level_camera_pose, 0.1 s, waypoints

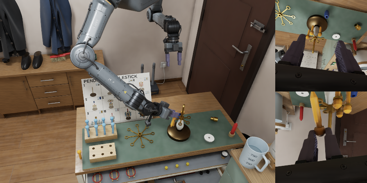R 206 793 805, 77 54 34, -52 21 83, 19. L 224 663 1093, 8 91 -40, 98 0 21, 60. Base. Camera 1016, 1 63 78, 100 -2 0
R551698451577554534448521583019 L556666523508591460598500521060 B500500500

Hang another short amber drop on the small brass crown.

R569695455588525540458503591010 B500499500
